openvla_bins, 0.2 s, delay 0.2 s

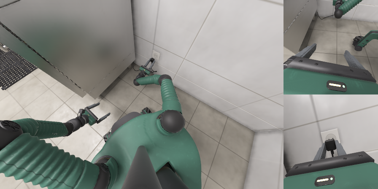R 103 -331 928, 56 -82 10, 81 53 -24, 35. L -300 115 737, 44 -29 85, 75 63 -18, 110. Base. Camera 985, 0 -42 -91

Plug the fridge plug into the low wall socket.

132 122 126 129 129 127 0 128 128 128 128 128 128 255 128 128 128
